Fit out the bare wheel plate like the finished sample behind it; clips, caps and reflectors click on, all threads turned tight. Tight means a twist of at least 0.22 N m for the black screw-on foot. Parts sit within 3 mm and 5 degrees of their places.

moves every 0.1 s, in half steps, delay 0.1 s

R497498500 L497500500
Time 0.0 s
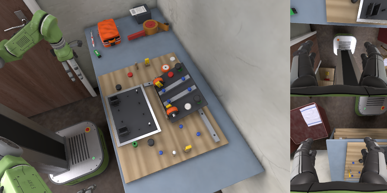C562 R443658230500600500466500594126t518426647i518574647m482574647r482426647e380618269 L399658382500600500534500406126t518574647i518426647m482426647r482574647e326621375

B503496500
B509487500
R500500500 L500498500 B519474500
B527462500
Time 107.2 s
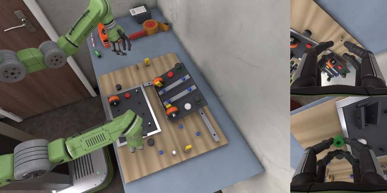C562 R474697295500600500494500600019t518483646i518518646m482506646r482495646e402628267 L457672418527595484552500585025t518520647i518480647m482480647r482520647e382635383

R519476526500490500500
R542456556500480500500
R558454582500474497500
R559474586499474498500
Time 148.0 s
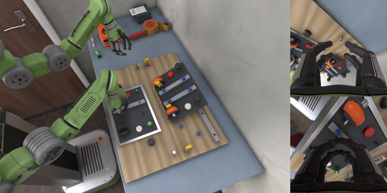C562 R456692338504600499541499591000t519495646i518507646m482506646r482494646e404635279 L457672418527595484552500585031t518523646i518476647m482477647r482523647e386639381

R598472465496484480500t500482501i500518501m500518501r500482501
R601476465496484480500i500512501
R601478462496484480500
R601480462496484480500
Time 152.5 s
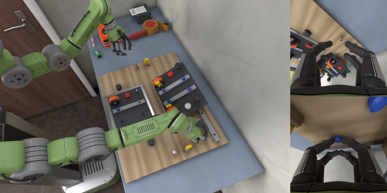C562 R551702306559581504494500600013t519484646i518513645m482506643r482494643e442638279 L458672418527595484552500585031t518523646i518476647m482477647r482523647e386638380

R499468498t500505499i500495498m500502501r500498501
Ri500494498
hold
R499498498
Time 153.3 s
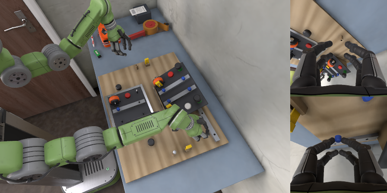C562 R550694307559581504493500600014t519484647i518514646m482508644r482492644e440636279 L458672418527595484552500585031t518523646i518476647m482477647r482523647e385637380

R422434547500482500500t499507497i500491497m500498499r500502499
R411450553500480500500t499508497i501489496m500496498r500504498
R407462557500480500500t500509497i501487495m500495498r500505498
R405474558500480500500t500510496i501486494m500494497r500506497
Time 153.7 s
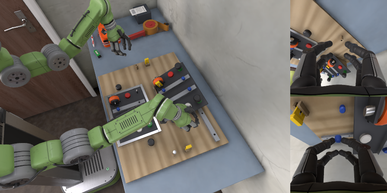C562 R536680316558580511481500598013t518485646i518514646m482507643r482493643e428638278 L457672418527595484552500585031t518523646i518476647m482477647r482523647e385637380

R404480559500482500500t500511495i501484493m500493497r500507497
R401488559500482503500
R401496559500480503500
R401504559500480500500t500510496
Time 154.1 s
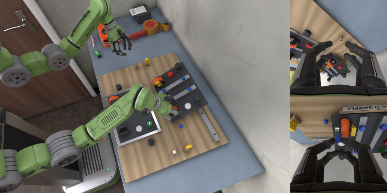C562 R514676330556581519467500594012t518485646i518514646m482506643r482494643e413641277 L457672418527595484552500585031t518523646i518476647m482477647r482523647e385637380

R401512559500480500500
R404520559501480502500
R407528557501480502500
R411540553500482500500
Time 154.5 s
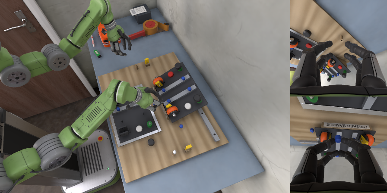C562 R497678341553581526456500590012t518485646i518514646m482506643r482494643e406643275 L457672418527595484552500585031t518523646i518476647m482477647r482523647e385637380

R418552548500482500500t500509496i500487494m500496498r500504498
R435556538501488502500t500505498i500492497m500501500r500499500
R455552524501492502500t500504499i500494498m500502501r500498501
R476540512
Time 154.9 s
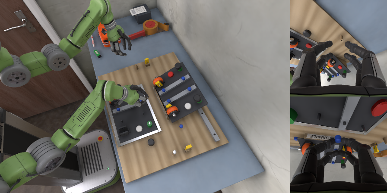C562 R480689352550581532446500584013t518484646i518514646m482507643r482493643e399647273 L457672418527595484552500585031t518523646i518476647m482477647r482523647e385637380

R490528503
R497514500
R499504498
hold
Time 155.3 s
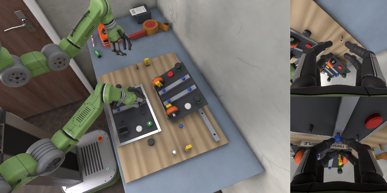C562 R478694353549581532445500583014t518484647i518514646m482508644r482492644e398647273 L457672418527595484552500585031t518523646i518476647m482477647r482523647e385637380

hold
hold
R499504498
R500508500
R500512500
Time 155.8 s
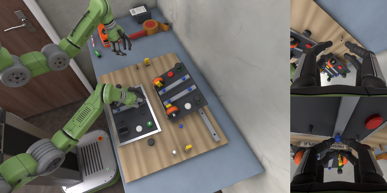C562 R477695353549581533445500583014t518484647i518514646m482508644r482492644e398648273 L457672418527595484552500585031t518523646i518476647m482477647r482523647e385637380

R499512498
hold
R499502498
hold
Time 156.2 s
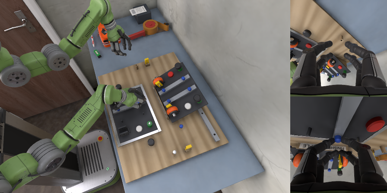C562 R478697353549581533445500583014t518484647i518514646m482508644r482492644e398648273 L457672418527595484552500585031t518523646i518476647m482477647r482523647e385637380

hold
Rt500504498i500495498
Rt500501499i500498499
Rt500499500i500501500
Rt500499500i500501500m500502500r500498500
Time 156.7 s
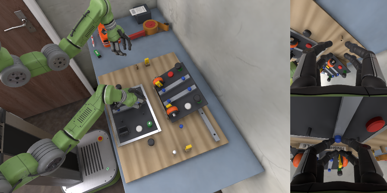C562 R478697354549581533445500583016t518483647i518515646m482508644r482492644e398648273 L457672418527595484552500585031t518523646i518476647m482477647r482523647e385637380

Rt500498500i500502500m500503500r500497500
Rt500497500i500503500m500504500r500496500
Rt500496500i500504500m500504500r500496500
Rt500498500m500507501r500493501
Ri500503500m500507502r500493502
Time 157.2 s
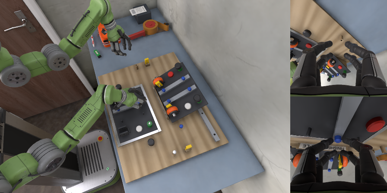C562 R478697354549581533445500583024t518479647i518519646m482513644r482487644e398648273 L457672418527595484552500585031t518523646i518476647m482477647r482523647e385637380

Ri500502501m500507502r500493502
R497496497
R497478497m500503501
R500464497498500504500t500503500i500497500m500499501r500501501
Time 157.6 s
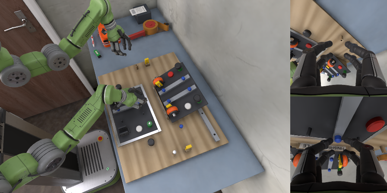C562 R477696353549581532445500583026t518479647i518521647m482520646r482480646e398648273 L457672418527595484552500585031t518523646i518476647m482477647r482523647e385637380

R504472502487500519500t500505500i500495500m500496501r500504501
R507492505475500536500t500505500i500495500
R509502505469500547500t500505500i500495500m500495500r500505500
R509504505467500551500t500505500i500495500m500494500r500506500
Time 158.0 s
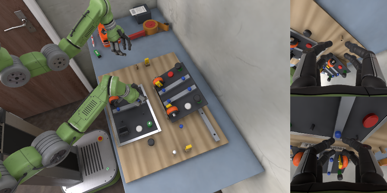C562 R478693354535591523445500583016t518484647i518516647m482517647r482483647e404644279 L457672418527595484552499585031t518523646i518476647m482477647r482523647e385637380

R508506504467500551500t500505500i500495500m500494500r500506500
R507504502469500547500t500505500i500494500m500494500r500506500
R503500497479500531500t500505500i500494500m500494500r500506500
R500498497t500505500i500494500m500494500r500506500
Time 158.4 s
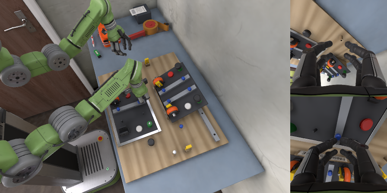C562 R479695354502600502445500583004t518490647i518510647m482510647r482490647e422631296 L458672418527595484552499585031t518523646i518476647m482477647r482523647e385637380

Ri500497499m500497499r500503499
R497500497t500512494i500482491m500482491r500518491
R497506497t500526483i500462473m500462473r500538473
R499512498t500531478i500457465m500457465r500543465
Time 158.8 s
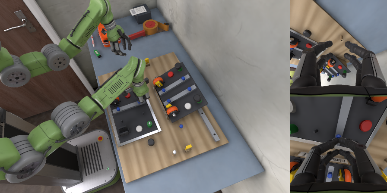C562 R479695354500600500445500583000t518495646i518506646m482505646r482495646e425628298 L457672418527595484552499585031t518523646i518476647m482477647r482523647e385637380

R499518498t501524484i500465474m500465474r500535474
R499520498t501517490i500473483m500473483r500527483
R496528495t500529478i500458465m500458464r500542464
R496536493t500538466i500450446m500449444r500550444
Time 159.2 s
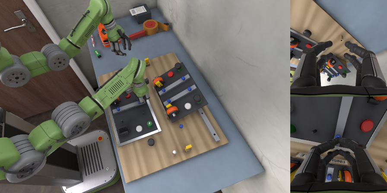C562 R479697354500600500445500583000t518495645i518505645m482505646r482495646e425628299 L457672418527595484552499585031t518523646i518476647m482477647r482523647e385637380

R496538493t500538467i500450447r500550445
R496538493i500450448m500450445r500550446
R496538493t500538469i500449449m500449446
hold
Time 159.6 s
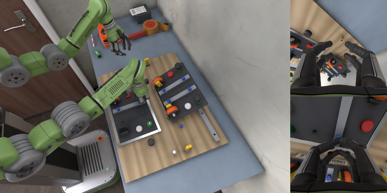C562 R479697355500600500445500583000t518496643i518505644m482504645r482496645e426628299 L457672418527595484552499585031t518523646i518476647m482477647r482523647e385637380

hold
R496522493
R496506493
R498492494
R498478494
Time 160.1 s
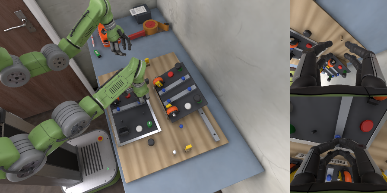C562 R479697354499600500445500583000t518496644i518505644m482504645r482496645e426628299 L458672418527595484552500585031t518523646i518476647m482477647r482523647e386637380

R497476497i500449448r500550446
hold
hold
hold
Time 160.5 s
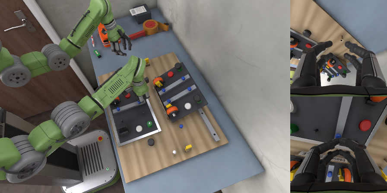C562 R479694354500600500445500584000t518496644i518505645m482504645r482496645e425627298 L457672418527595484552499585031t518523646i518476647m482477647r482523647e385637380

hold
R500500497
Rt500534474i500453456m500453454r500547455
Rt500529480i500458466m500458464r500541464
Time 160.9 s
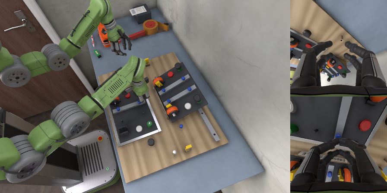C562 R479695354500600500445500583000t518496644i518505645m482504645r482496645e425627298 L458672418527595484552500585031t518523646i518476647m482477647r482523647e385637380

Rt500523485i500465474m500465472r500535473
R496498495t500517489i500472482m500472480r500528480
Rt500511494i500481490m500481488r500519488
Rt500504497i500491495m500490494r500509494
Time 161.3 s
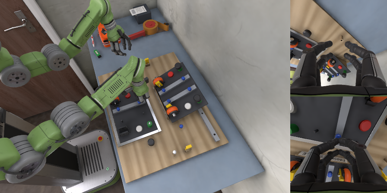C562 R479694354500600500445500583000t518495644i518505645m482505645r482496645e425628298 L457672418527595484552500585031t518523646i518476647m482477647r482523647e385637380

Rt501498500i500501500m500500499r500500499
R500498497t500498500r500500499
R506488479502494499500t500486502i500516503m500515502r500485502 L517498496504514505500t500504500i500497500m500496500r500504500
R518468443506486495500t500482501i500520502m500520501r500480501 L553496495513538513500
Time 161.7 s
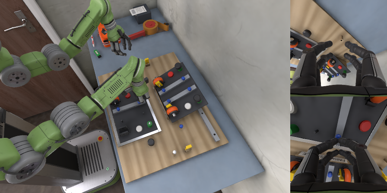C562 R479694354500600500445500583000t518492645i518506645m482507645r482493645e425628298 L457672418527595484552500585031t518523646i518476647m482477647r482523647e385637380

R529458413509480492500t500481501i500521502m500521502r500479502 L587504492521556516500i500497500
R535462398509476492500t500490500i500512500m500512500 L603524489525562518500
R537470394508476494500m500505500r500495500 L602542488524562516500
R535472395508478494500t501500500i500501499m500501500 L596548490524558516500
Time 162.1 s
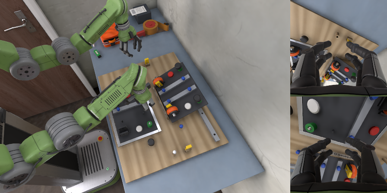C562 R484687340504600506435498576040t518472646i518527648m482527647r482472647e421630287 L472675418512599489577498563038t518527646i518473647m482473647r482527647e401632384

R534474394508478494500t500501500m500499500r500501499 L577548493520548512500
R532474395508478494500i500499500r500501500 L550544495514530507500
R534476394508478494500t500501500i500499500 L523532496507516502500
R534476394508480494500t500501500m500499500r500501500 L506516498
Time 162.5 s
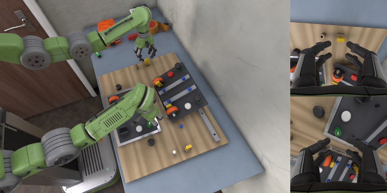C562 R492682316508599514422497563040t518472646i518528647m482528647r482472646e418632274 L488686416499600499594501534038t518527646i518473647m482473647r482527647e419625384

R535478395508480494500i500499500r500501500
R535478395508480494500m500499500 L497500500
R535478395508480494500t500501501i500499500m500499500r500501500
R535478395506478492500i500499500m500499500r500501500
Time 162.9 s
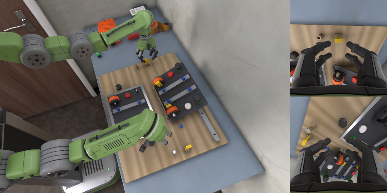C562 R499678297510597521415497552038t518473646i518527647m482527647r482473646e419632268 L489687416500600500595500532038t518527646i518473647m482473647r482527647e419625384

R536478397506478492500
R535478398508480494500
R526482421506486495500
R511490460
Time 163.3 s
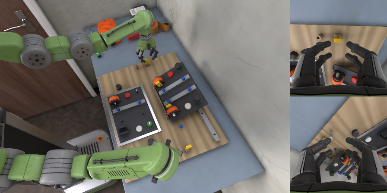C562 R506673276510596528408499539037t518474647i518526647m482526647r482474646e424631260 L489687416500600500595500532038t518527646i518473647m482473647r482527647e419625384

hold
hold
R497498503
hold
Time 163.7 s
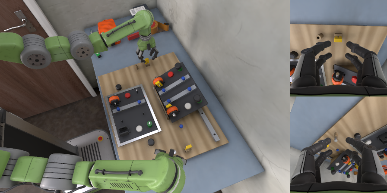C562 R508672271511595529407499536037t518474647i518526647m482526647r482474646e426630258 L489687416500600500595500532038t518527646i518473647m482473647r482527647e419625384

hold
R500500503
R498500504
hold
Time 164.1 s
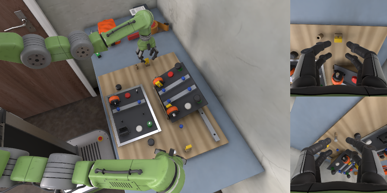C562 R508672271511595529407500536037t518474647i518526647m482526647r482474646e426630259 L489687416500600500595500532038t518527646i518473647m482473647r482527647e419625384

hold
hold
L496516498t500498500i500503500m500503500r500497500
L494534499t500497500i500505499m500505499r500495499
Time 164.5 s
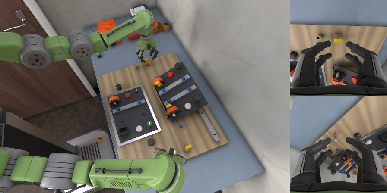C562 R508672272511595529407500536037t518474647i518526647m482526647r482474646e426630259 L489687416500600500595500532038t518527646i518473647m482473647r482527647e419625384

L494540499t500488497i500518495m500518495r500482495
L496530501t500499500i500501500m500501500r500499500
L497516500t500491497i500513496m500513496r500487496
Lt500503501i500494502m500493502r500507502
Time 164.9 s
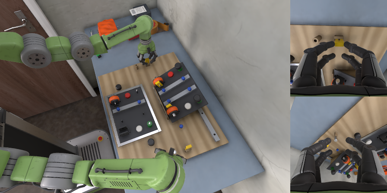C562 R508672272511595529407500536037t518474647i518526647m482526647r482474646e426630259 L488694416500600500595500532022t518520645i518482645m482483645r482517645e418627384

Lt500503502m500494502r500506502
Li500496502m500497503r500503503
Li500499501m500503501r500497501
hold
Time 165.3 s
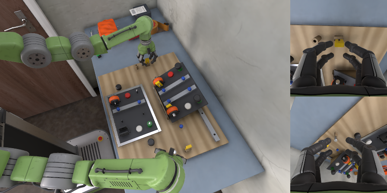C562 R508672272511595529407500536037t518474647i518526647m482526647r482474646e426630259 L489694416500600500595500532029t518523647i518478647m482480647r482520647e418627384

Lm500505500r500495500
Lm500505500r500495500
Lm500505500r500495500
Li500499500m500505500r500495500
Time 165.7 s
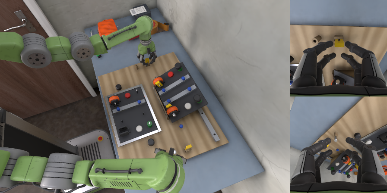C562 R508672272511595529407500536037t518474647i518526647m482526647r482474646e426630259 L489694416500600500595500532029t518523647i518478647m482486647r482514647e418627384

Lm500505500r500495500
Lm500505500r500495500
Lm500505500r500494500
Lt500497499i500503499m500502499r500498499
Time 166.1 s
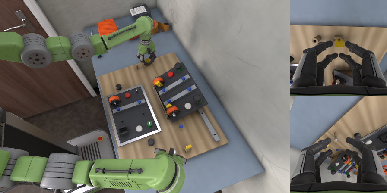C562 R508672272511595529407500536037t518474647i518526647m482526647r482474646e426630259 L489694416500600500595500532030t518523647i518477647m482492647r482508647e418627384

Lt500486495i500518494m500515492r500485492
Lt500497500i500502500m500503500r500497500
Lt501500500i500501500m500502499r500498499
Lt500489496i500516494m500517491r500483491
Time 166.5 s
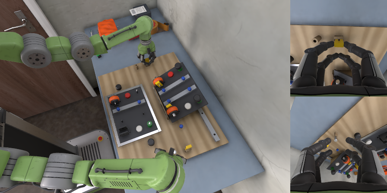C562 R508672272511595529407500536037t518474647i518526647m482526647r482474646e426630259 L489694416500600500595500532022t518519646i518481646m482493647r482506647e418627384

Lt500478490i500530485m500530480r500470480
Lt500474486i500536479m500536474r500464474
Lt500475487i500535480m500535475r500465475
Lt500475487m500535475r500465475
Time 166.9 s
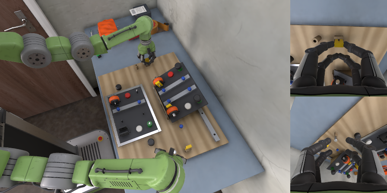C562 R508672272511595529407500536037t518474647i518526647m482526647r482474646e426630259 L489694416500600500595500532018t519517645i518483645m482495645r482505645e418627384

Lt500475488
hold
L496490498
L496480498
L497468500
L497462500
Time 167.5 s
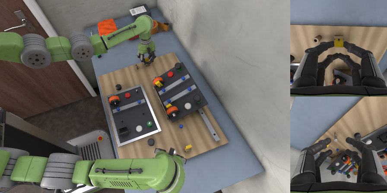C562 R508672272511595529407500536037t518474647i518526647m482526647r482474646e426630259 L488693416500600500595500532018t519517645i518483645m482495645r482505645e418627383

L497472500
hold
hold
hold
